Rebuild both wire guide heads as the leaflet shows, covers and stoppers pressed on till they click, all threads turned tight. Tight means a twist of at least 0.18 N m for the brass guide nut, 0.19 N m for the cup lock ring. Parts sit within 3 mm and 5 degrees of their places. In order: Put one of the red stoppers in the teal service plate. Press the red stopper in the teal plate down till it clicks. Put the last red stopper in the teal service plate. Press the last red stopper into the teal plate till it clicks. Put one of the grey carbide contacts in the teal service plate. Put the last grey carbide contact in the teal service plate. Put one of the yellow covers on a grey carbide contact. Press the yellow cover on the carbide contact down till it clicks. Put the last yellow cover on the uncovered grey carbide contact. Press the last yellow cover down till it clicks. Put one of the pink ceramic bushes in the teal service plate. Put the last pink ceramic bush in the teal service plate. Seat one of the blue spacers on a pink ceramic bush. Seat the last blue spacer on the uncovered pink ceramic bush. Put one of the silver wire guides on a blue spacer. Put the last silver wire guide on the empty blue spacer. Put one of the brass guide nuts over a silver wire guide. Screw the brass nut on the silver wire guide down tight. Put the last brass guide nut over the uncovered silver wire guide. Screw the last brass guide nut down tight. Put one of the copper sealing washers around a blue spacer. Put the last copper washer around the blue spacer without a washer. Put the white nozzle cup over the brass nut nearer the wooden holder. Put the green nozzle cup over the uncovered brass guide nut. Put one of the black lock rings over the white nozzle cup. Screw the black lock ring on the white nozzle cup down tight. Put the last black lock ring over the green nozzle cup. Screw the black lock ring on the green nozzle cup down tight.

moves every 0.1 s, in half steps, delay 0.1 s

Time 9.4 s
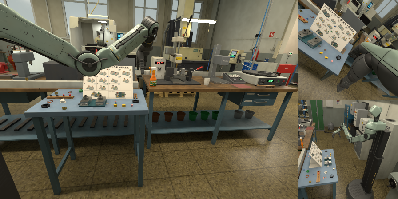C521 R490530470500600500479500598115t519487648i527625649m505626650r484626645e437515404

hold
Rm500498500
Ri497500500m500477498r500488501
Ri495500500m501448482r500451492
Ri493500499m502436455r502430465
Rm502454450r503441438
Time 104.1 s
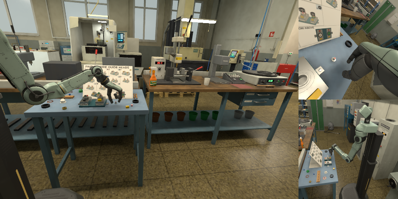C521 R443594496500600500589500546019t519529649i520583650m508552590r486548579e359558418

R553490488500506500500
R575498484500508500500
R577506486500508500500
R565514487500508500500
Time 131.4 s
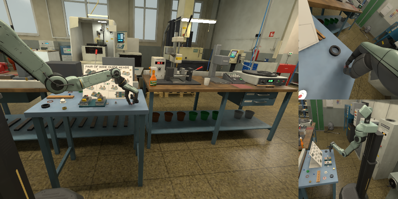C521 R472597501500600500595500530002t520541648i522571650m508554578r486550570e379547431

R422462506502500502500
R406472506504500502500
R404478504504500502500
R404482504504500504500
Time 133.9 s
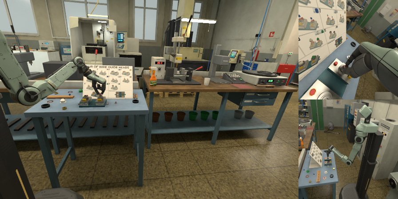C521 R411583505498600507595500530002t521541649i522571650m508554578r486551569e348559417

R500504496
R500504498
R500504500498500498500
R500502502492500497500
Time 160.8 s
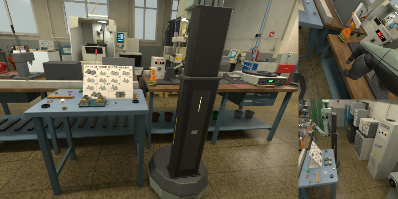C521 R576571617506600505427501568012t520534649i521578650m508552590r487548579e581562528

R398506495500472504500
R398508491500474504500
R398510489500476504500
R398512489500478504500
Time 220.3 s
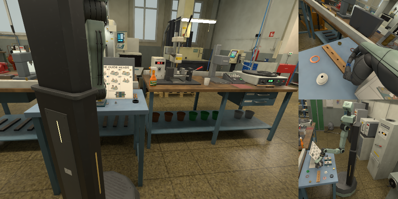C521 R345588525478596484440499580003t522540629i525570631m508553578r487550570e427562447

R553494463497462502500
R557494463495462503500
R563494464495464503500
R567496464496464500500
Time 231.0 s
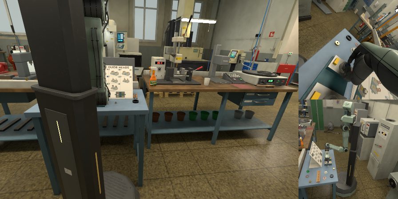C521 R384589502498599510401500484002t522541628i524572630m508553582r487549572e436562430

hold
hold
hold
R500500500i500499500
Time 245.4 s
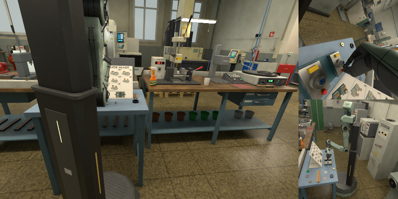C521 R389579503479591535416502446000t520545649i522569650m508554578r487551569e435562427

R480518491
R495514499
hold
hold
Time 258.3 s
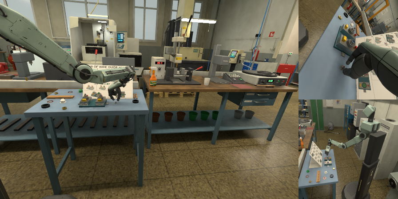C521 R439596510503598521401500516007t520538649i521575650m508552590r487548580e414531432

hold
hold
R500506500
R500516500t500502500
R500520500i500501500
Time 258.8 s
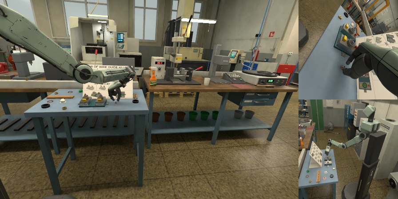C521 R439597510503598521401500516007t520538649i521575650m508552590r487548580e414531432

R500520500t500505499i500497500m500500498r500500499
R499512498t499501500i499500501m500500499r500500501
Ri500497500m500500501r500500501
Rt500503499m501500500r500500499
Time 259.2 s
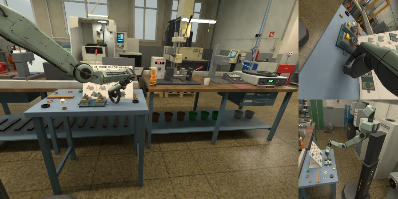C521 R439601510503598521401500516003t520541649i521574650m508552589r487548580e415531433

Rt500501500m500500501r500500499
Rt500504500i501496500
Rr500500501
Rt500504500i500496500
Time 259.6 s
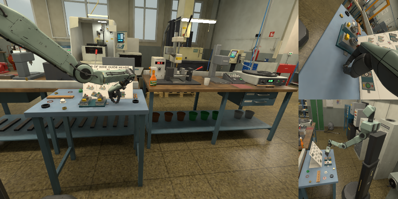C521 R439601510503598522401500516000t520543649i522570650m508552590r487548579e414531433

Rt500501499i500499499
Rt500505498i500495498m500500497r500500498
Rm500499496r500500496
Ri501495499
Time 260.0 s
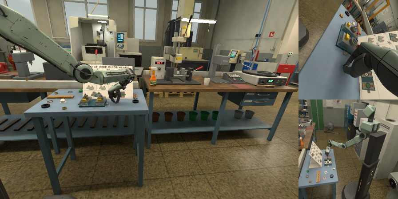C521 R439601510503598522401500516000t520544648i522569650m508553588r487548579e414531432

Rm500500496r500500496
Rm500500496r500500497
Rt501505499m500500496r500500497
R500498500m500500496r500501497
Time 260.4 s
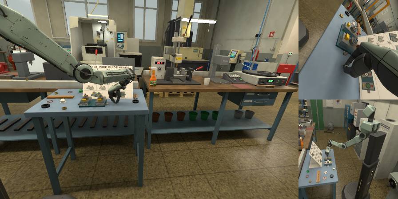C521 R439601510503598522401500516000t519544648i522569650m508552583r487549574e414531432

R500488500
R498476501i500494498m500501497r500501497
R490454499500502500500
R479438497500506500500
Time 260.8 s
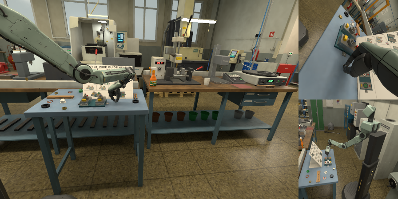C521 R439597510503598522401500516000t520544648i522569650m508553579r487550570e414531432

R465438493500512500500t500506498m500501499r500501499
R451444490500516500500
R442448489500518500500
R433454490498520501500
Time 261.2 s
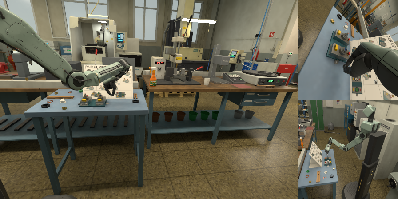C521 R431583509506597522404500526000t520545648i522569650m508554578r487551569e407539427

R424462488498524501500
R427486489501524502500
R435510491501520502500
R459524495499512503500
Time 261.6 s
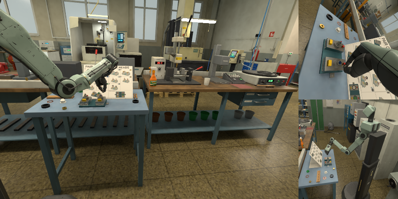C521 R417577507510597521409501541000t520545648i522569650m508554578r487551569e396548419

R485524498
R497516499
R502506499500500500500
hold
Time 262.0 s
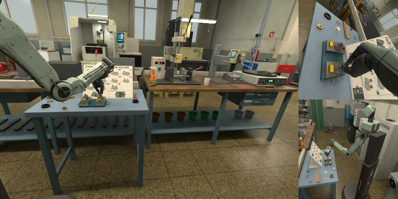C521 R412582506510598520411500546000t520545648i522569650m508554578r487551569e392551416

hold
hold
hold
R499502498
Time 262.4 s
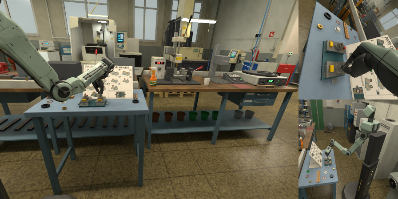C521 R412582506510598520411500546000t520545648i522569650m508554578r487551569e392551416

R498502497
R498502497
R498502497
R500504500
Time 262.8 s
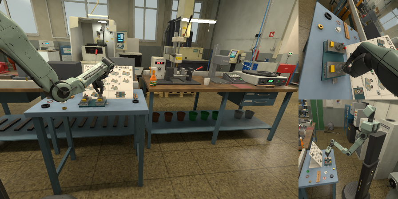C521 R411582505510598520411500546000t520545648i522569650m508554578r487551569e392551415

R499506503
R499506503
R500504500
R499502498
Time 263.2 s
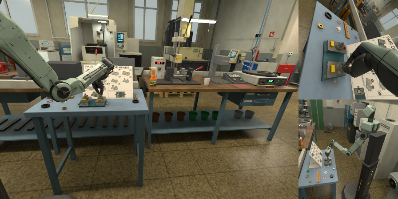C521 R411583505510598520411500546000t520545648i522569650m508554578r487551569e392551415

hold
R500500500
hold
hold
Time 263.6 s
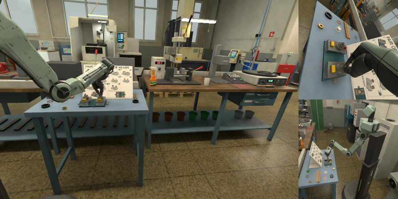C521 R411584505510598520411500546000t520545648i522569650m508554578r487551569e391551415

Rt500504499i500496499
Rt500501500i500499500
Rt500499500i500501500
hold
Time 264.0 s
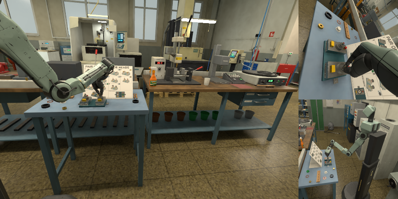C521 R411584505510598520411500546000t519544648i521569650m508554578r487551569e391551415

Rt500499500
Rt500499500i500501500
Rt500497500i499503500
Rt500496500i499504500
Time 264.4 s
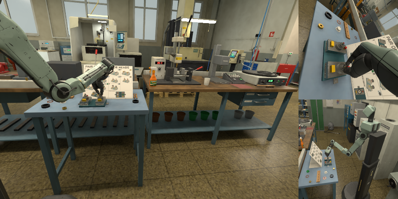C521 R411584505510598520411500546001t519542648i522570650m508554578r487551569e391551415

Rm500500501r500500501
Rm500501504r500498505
Rt500498500i500501500m500499508r500499506
Rr500499507
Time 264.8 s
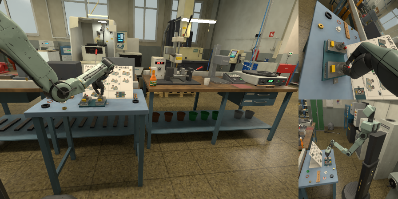C521 R411584505510598520411500546006t519539648i521574650m508554581r487549572e391551415

Rm500500503r500499506
Rm500500503
hold
R500498500
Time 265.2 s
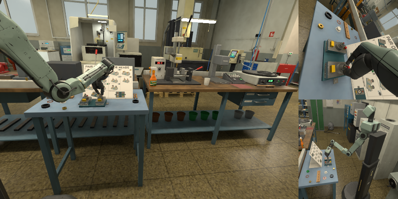C521 R411584505510598520411500546007t519538648i521575650m508553587r487548579e391551415

R500490500m500500502
R499482498
R489478493498500501500
R473480486497500502500t500498500i499502500
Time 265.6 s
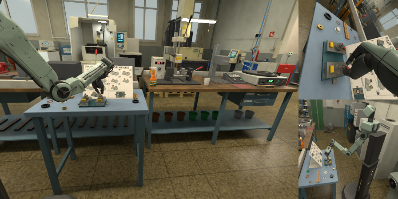C521 R411581505510598520411500546007t519538648i521575650m508553589r487548579e392551415

R449486475495500503500t500494500i499506500
R428492464492500503500t500491500i499509500
R415494458490500504500m500499500
R410496454490500506500
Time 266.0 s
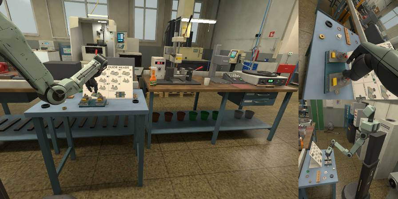C521 R398578499509598515411501546017t519531648i520581650m508553590r487548579e387554412

R409502453490500506500
R410510454490500506500
R413526458490500506500
R416540460490500506500
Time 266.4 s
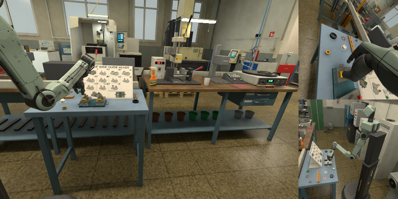C521 R378579488505600508411501546020t519528648i520584650m508552590r487548579e378558403

R421548460492500505500
R429550462494500506500
R443550469494500506500
R460546480
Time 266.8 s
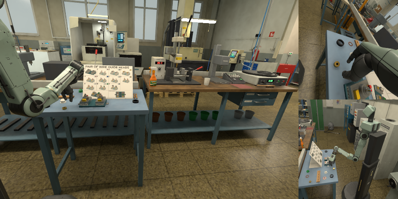C521 R361590479502600502411501546020t519528648i520584650m508552590r487548579e371561391

R478538490
R492528495499500503500
hold
R502504499
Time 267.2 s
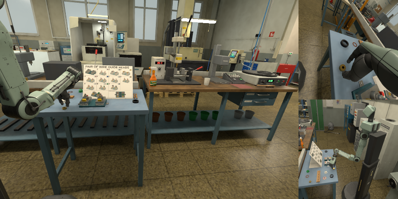C521 R357597477500600500411500546020t519528648i520584650m508552590r487548579e369562386

hold
R500500500
hold
hold
R499508498
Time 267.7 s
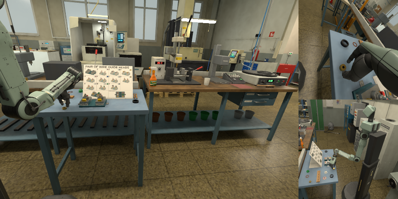C521 R357598477500600500411500546020t519528648i520584650m508552590r487548579e369562386

R498518497t501502500i500498500
R496522493
R496518493t501506499i501494499m500500498r500500499
R498512497t500502500i500498500m499500500r500500501
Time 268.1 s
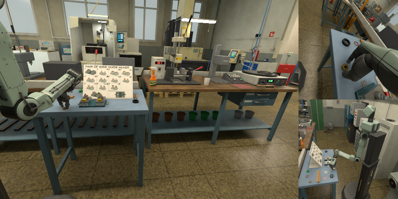C521 R356601476500600500411500546018t520530648i520582650m508552589r487548579e369562385

Rt500502500i500497500r500501500
Rt499498501i499502501m500500501r500500501
Rt500501500i500498500
Rt500506499i501493498m500500498r500500498
Rt501511498i502489497m500500496r500500496
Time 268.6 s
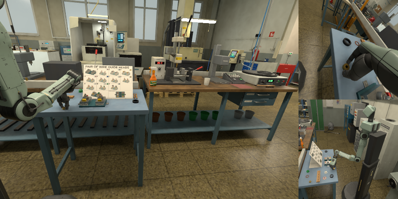C521 R356602476500600500411500546014t520532648i520579650m508552589r487548580e369562384

Ri501491498
Rm500500496r500500496
Rm500500496r500500497
Rt500508498i501492498m500500496r500500497
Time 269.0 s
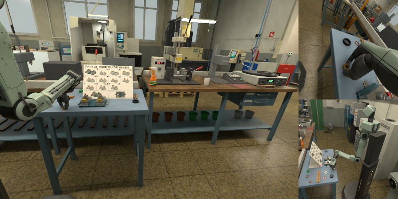C521 R356602476500600500411500546009t520535648i521575649m508552584r487549575e369562384

Rt500509498m500500496r500501497
Rt501509498m500500496r500501497
R500498500
R500490500m500501497r500501497
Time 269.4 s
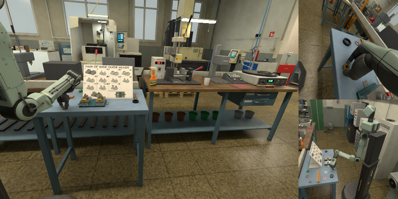C521 R356602476500600500411500546009t519536648i521575649m508552579r487549571e369562384

R500478500
R506458506
R516442514500502500500i501491498m500501499r499502498
R533438531497506499500
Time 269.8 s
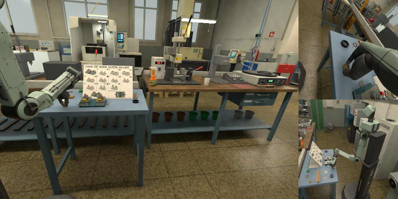C521 R357595477500600501411500546010t520536648i521575649m508553577r487550568e369562385

R551440548497508499500
R561442556500508500500
R563448560500510500500
R567462562500510500500
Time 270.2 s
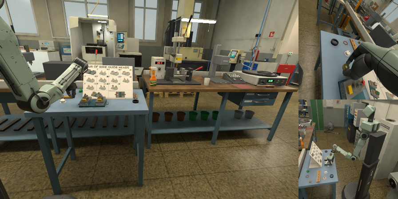C521 R368582487500600500414500552010t520536648i521575650m508554576r486552567e374560398

R567476562500510500500
R558494556500510500500
R545508543501508497500
R526518524
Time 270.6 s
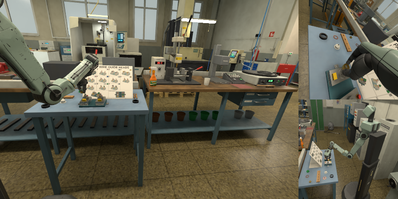C521 R382579500499600499419500558010t520536648i521575650m508554576r486552567e381555412

R509518506502502499500
R500512500
hold
hold
